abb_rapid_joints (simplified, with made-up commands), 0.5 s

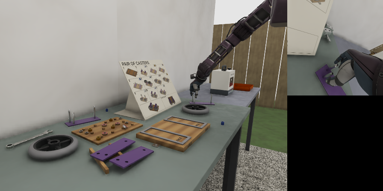R joints 61 46 -116 66 29 -40 114, 513 -382 52, 0 0 -100, 75 -67 0, 30, tips 13 10 104, 12 68 106, 5 37 62, -8 34 55, -18 33 50. Torso joints 862. Base. Camera 67 798 307, 56 -80 -21, -82 -58 1
MoveAbsJ [61.3,46.4,-115.6,65.5,28.8,-40.1,113.9], v10, fine, tool0;
g_MoveTo 30.1;
Set_thumb [13.1,9.8,104.2];
Set_index [12.4,68.4,105.5];
Set_middle [5.3,36.7,62.0];
Set_ring [-8.4,33.7,55.2];
Set_little [-18.3,32.8,50.4];
Set_torso [862.4];
Set_base [0.0,0.0,0.0];

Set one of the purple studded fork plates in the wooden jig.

MoveAbsJ [61.2,46.3,-115.6,65.4,28.8,-40.1,113.9], v10, fine, tool0;
g_MoveTo 20.7;
Set_thumb [12.1,15.8,104.2];
Set_index [12.4,60.8,105.5];
Set_middle [5.3,36.6,61.9];
Set_ring [-8.4,33.8,55.0];
Set_little [-18.1,32.8,50.5];
Set_base [0.1,0.0,0.0];
